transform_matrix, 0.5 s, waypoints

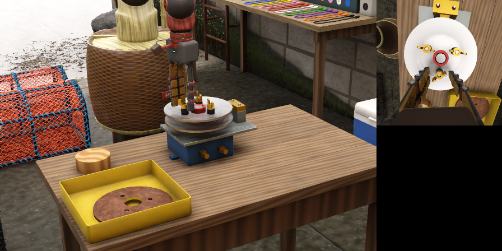R 634 -277 171, 0 0 -100, 99 -11 0, 51. Base. Camera 1846 -1271 727, -71 59 -37, 65 76 -4
matrix: 0.108 0.994 0.003 0.634 0.994 -0.108 -0.002 -0.277 -0.002 0.004 -1.000 0.171; gripper: 0.051
base: 0.000 0.000 0.000

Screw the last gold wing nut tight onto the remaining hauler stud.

matrix: -0.790 0.613 0.006 0.633 0.613 0.790 0.003 -0.276 -0.003 0.006 -1.000 0.172; gripper: 0.011
